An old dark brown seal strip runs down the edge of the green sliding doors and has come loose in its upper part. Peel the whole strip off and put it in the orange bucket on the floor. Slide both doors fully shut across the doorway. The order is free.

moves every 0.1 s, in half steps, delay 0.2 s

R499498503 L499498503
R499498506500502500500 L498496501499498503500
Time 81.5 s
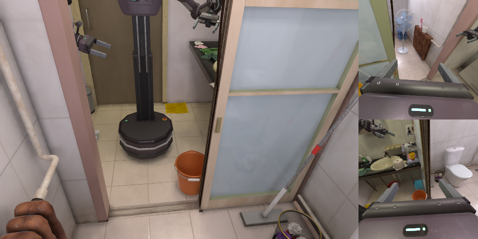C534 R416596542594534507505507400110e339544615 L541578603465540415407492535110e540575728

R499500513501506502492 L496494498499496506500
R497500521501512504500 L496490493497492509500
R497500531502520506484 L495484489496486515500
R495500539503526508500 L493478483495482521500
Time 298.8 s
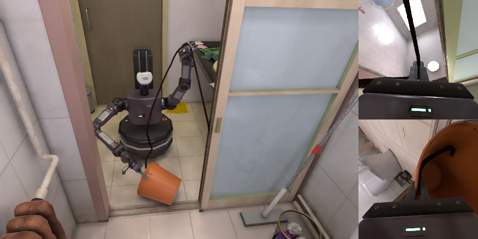C534 R458828538575553460484573566010e347771610 L521593566505454411584454529004e520691661

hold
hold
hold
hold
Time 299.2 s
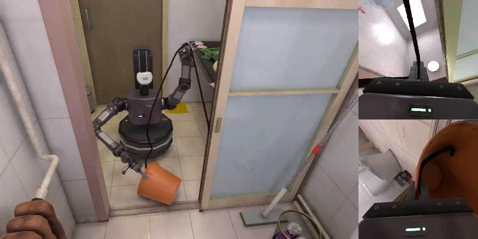C534 R458828538575553460484573566010e347771610 L521593566505454411584454529004e520691661

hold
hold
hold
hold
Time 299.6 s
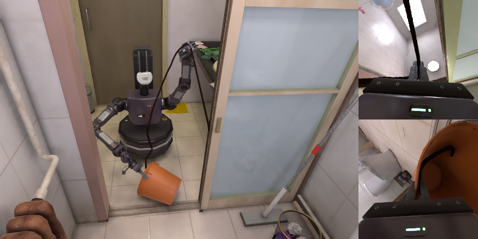C534 R458828538575553460484573566010e347771610 L521593566505454411584454529004e520691661

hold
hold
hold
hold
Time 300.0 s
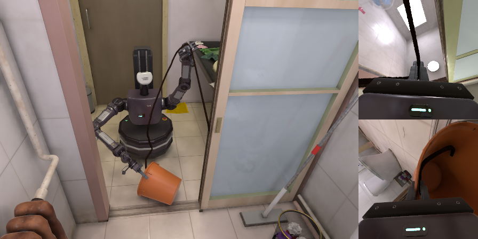C534 R458828538575553460484573566010e347771610 L521593566505454411584454529004e520691661

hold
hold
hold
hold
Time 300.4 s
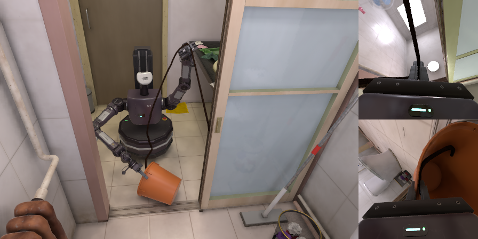C534 R458828538575553460484573566010e347771610 L521593566505454411584454529004e520691661

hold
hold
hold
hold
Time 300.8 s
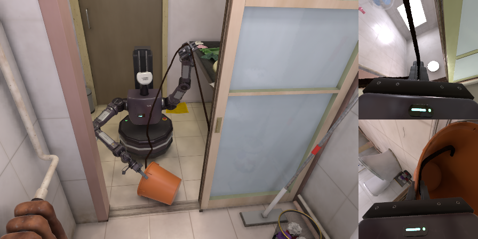C534 R458828538575553460484573566010e347771610 L521593566505454411584454529004e520691661

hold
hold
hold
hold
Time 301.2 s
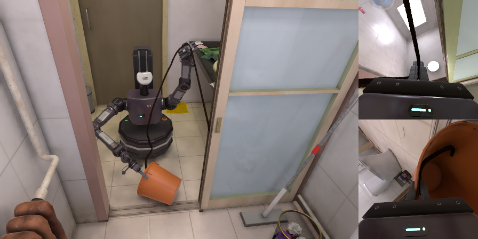C534 R458828538575553460484573566010e347771610 L521593566505454411584454529004e520691661

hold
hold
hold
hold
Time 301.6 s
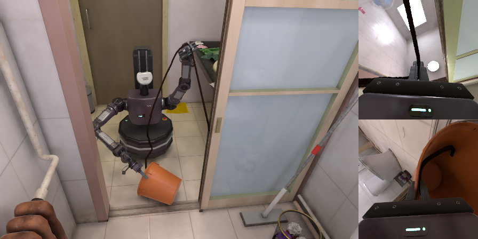C534 R458828538575553460484573566010e347771610 L521593566505454411584454529004e520691661

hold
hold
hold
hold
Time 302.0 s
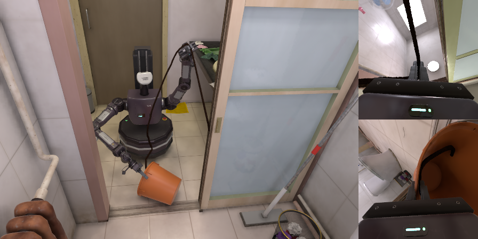C534 R458828538575553460484573566010e348771610 L521593566505454411584454529004e520691661

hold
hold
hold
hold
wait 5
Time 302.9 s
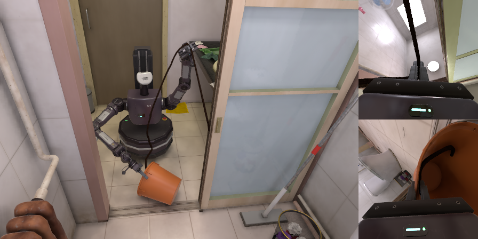C534 R458828538575553460484573566010e348771610 L521593566505454411584454529004e520691661

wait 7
R502502503498498501500
R504494499496496505500
R510478493492492510500
R514460485490488514500
R519446482487484516500
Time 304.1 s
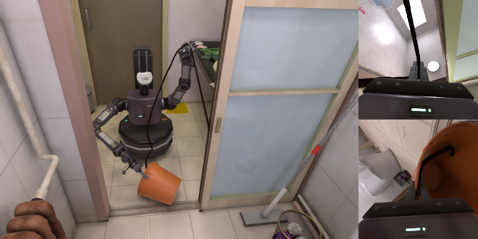C534 R459828538574554460481574564009e349770609 L521593565505454411584453529004e520691661

R520442484484482516500
R521444488487480516500
R523450492490480514500
R524456493490480514500
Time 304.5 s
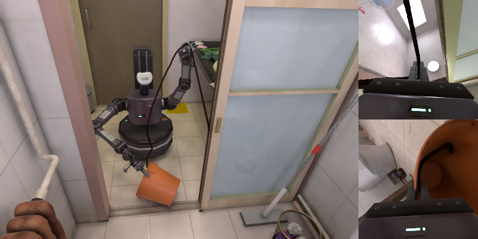C534 R463818534571561464462576553010e356760604 L521593565505454411584454529004e520691661

R524462496490478514500
R524468500490478514500
R524474503490478514500
R525476505488476515500 L490492507
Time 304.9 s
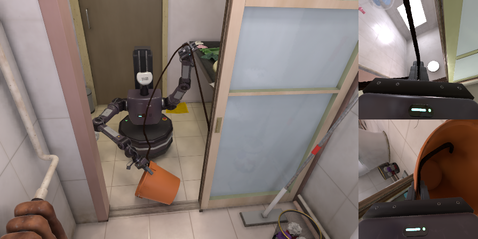C534 R468810533568568472444573540010e365752601 L521593566505454411584454529004e520691661

R524478508488476515500
R527482511487478513500
R526486514488476515500
R526488516488474515500
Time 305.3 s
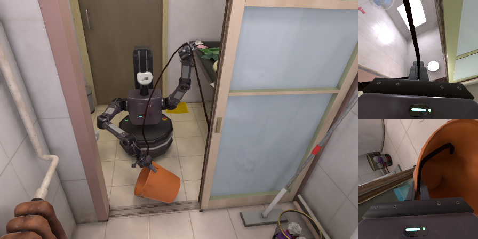C534 R474806534564574479429567523010e375745600 L521593566505454411584454529004e520691661

R525488519487476513500
R523490520487476513500
R523490523487476513500
R522492526487476513500
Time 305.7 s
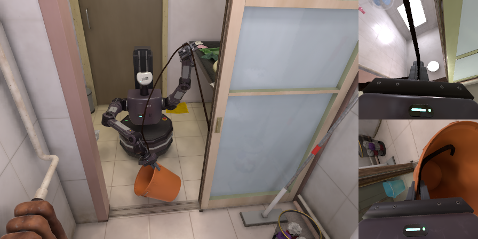C534 R480804538558580483420559503010e385740601 L521593566505454411584454529004e520691661

R520496530487474513500
R521496531486474512500
R520498533486476512500e528478510
R519500535486476512500
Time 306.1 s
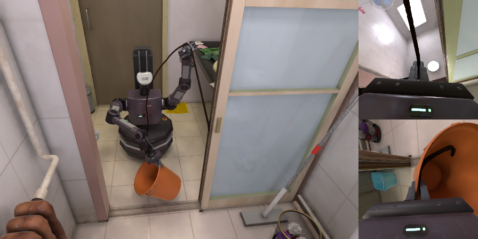C534 R486804543552584487415550482010e392736603 L521593566505454411584454529004e520691661

R519502538487474513500
R517504539487474513500
R516506542487476513500
R515510543486476515500
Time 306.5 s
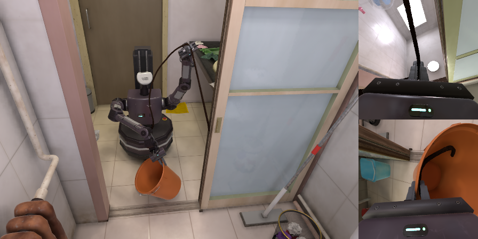C534 R490805551547588488417539461010e397731605 L521593566505454411584454529004e521691661

R516512545486476515500
R514512549487476516500
R511516553485476517500
R510518554484478516500
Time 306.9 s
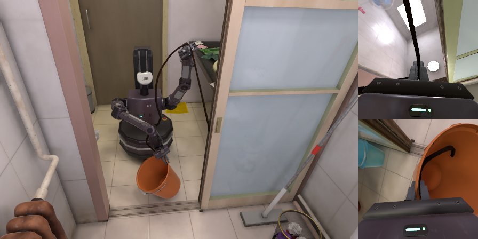C534 R494808560539591487422526443010e403728608 L521593566505454411584454529004e521691661

R508520555483478514500
R503524558481476515500
R500526560481476515500
R495528561481478515500
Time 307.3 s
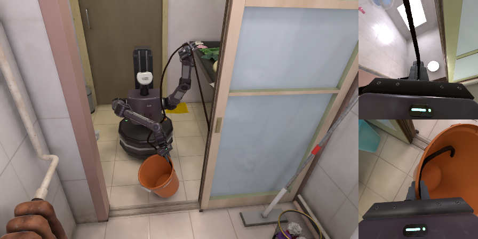C534 R497814572531593483431510428010e407725610 L521593566505454411584454529004e521691661

R493530561480478513500
R491532562482478512500
R487532559483480511500e525488519
R487528552487482509500e523494516
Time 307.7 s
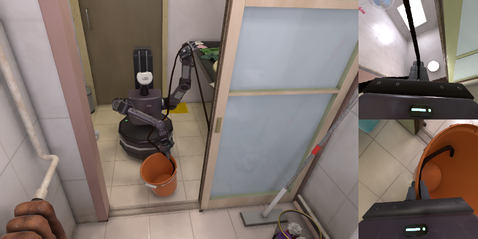C534 R496821586525593475445493417010e412723614 L521593566505454411584453529004e521691661

R488524542488486508500e514508503
R492518527493490504500e508516494
R496510515497494502500e503516493
R497504507e498512494
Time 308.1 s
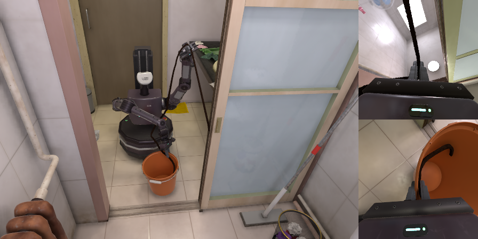C534 R494827596523592468456481412010e415723615 L521593566505454411584453529004e521691661

R498500501499500498500
hold
hold
hold
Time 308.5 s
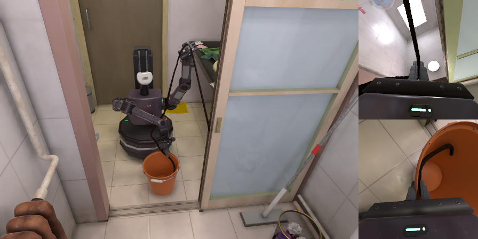C534 R494828598522592468458480412010e415724615 L521593566505454411584453529004e521691661

hold
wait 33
R500502500
R500508500
R498516501
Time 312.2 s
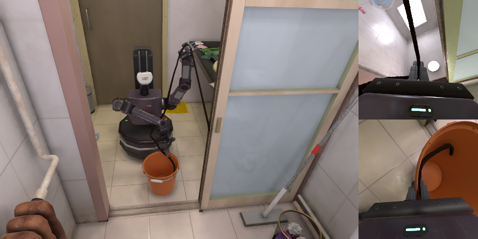C534 R494828597522592468457480412010e415724615 L521593566505454411584453529004e521691661

R498520501e498526487
R501518502e493530483
R500514500e492526484
R498508501
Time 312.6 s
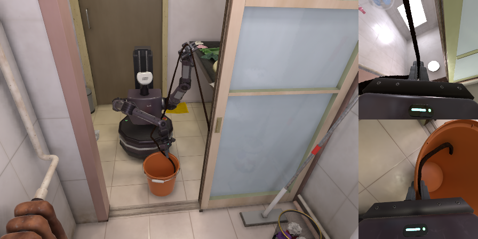C534 R494831597522592467457478412011e416728613 L521593566505454411584453529004e521691661

hold
hold
hold
hold
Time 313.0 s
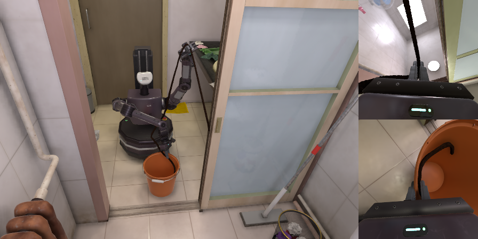C534 R494832597522591466457478412011e416729613 L521593566505454411584453529004e521691661

hold
hold
R498508501503500498506
hold
R498508501504500499514
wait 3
R499496503499498498518
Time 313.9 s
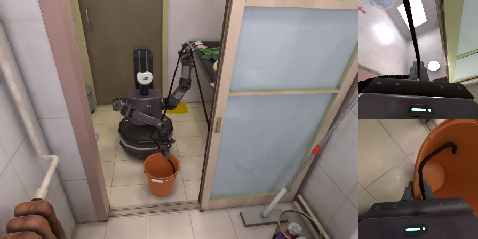C534 R494833597522592468457479412025e416729612 L521593566505454411584453529004e521691661

hold
hold
R500498500
R500498500502500499512
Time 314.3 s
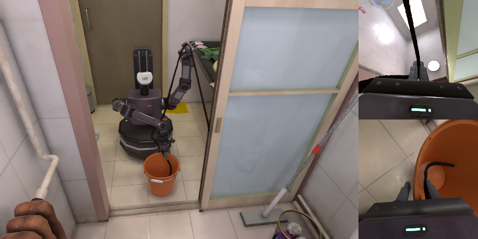C534 R494833598523592468458479412043e415729612 L521593566505454411583453529004e521691661

hold
hold
R499496503
R499494503e496510493
R494482506e488512489
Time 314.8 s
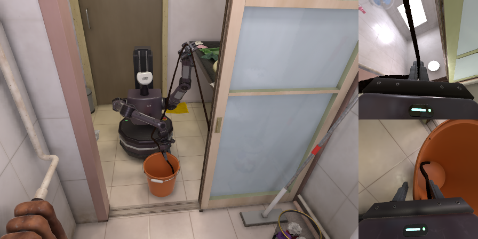C534 R494833598523592468458480412055e415729612 L521593566505454411584453529004e521691661

R491468511e483498492
R488454515e486482500
R487448516e482474502
R486446519
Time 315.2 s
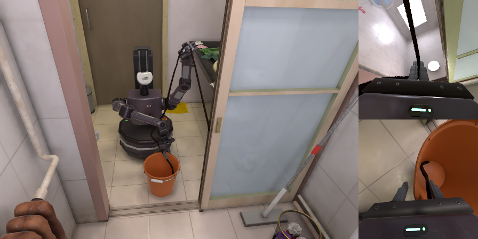C534 R492828599523592468458480412055e411728611 L521592566505454411584453529004e521691661

R486446519
R486446519
R488448518
R490458514
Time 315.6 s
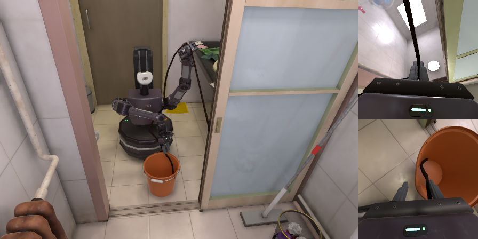C534 R490817603523592468458480412055e407722612 L521592566505454411584453529004e521691661

R492470510
hold
R498494501
hold
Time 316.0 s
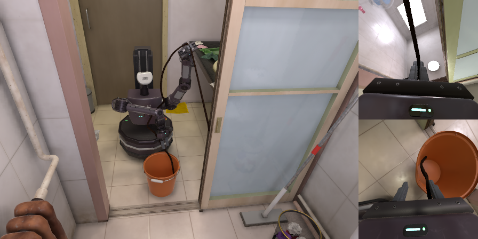C534 R488809606523592468458480412055e405718613 L521592566505454411584453529004e521691661

hold
hold
hold
hold
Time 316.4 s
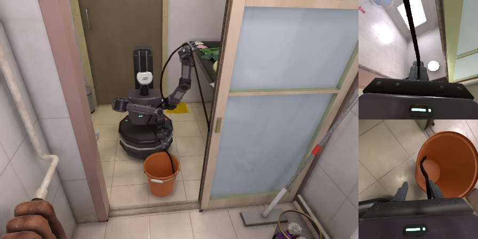C534 R488809606523592468458480412055e404718613 L521592566505454411584453529004e521691661

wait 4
R498498501500500500460
R498498501500500500460
R498498501499500498460
hold
R499498503500500500460
R501498502500500500465
hold
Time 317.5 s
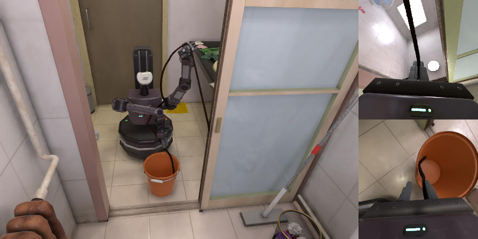C534 R488809606523592468457480412021e405718613 L521592566505454411584453529004e521691661

hold
R498498501
hold
hold
